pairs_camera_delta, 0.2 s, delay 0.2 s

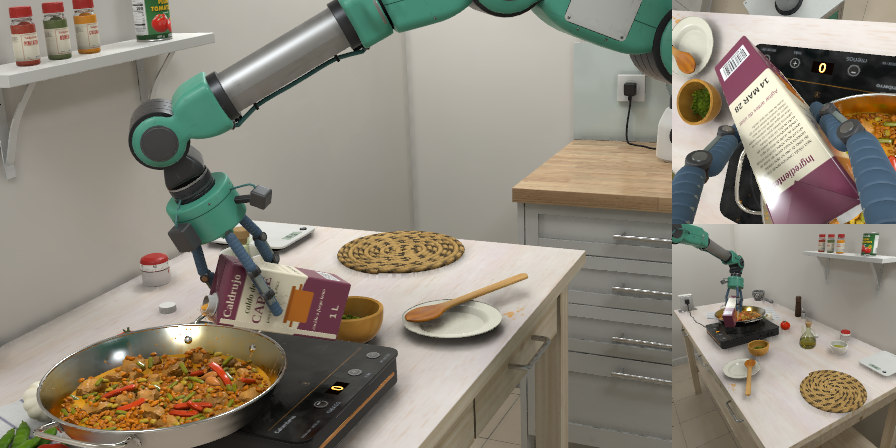R -110 110 1463, 44 79 43, 43 23 -87, 83. Camera 700, -7 -96 -28

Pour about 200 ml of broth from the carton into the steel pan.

position x=+0 y=+0 z=+0 rotation rx=+1.1 ry=+0.6 rz=-2.2 grip=-9
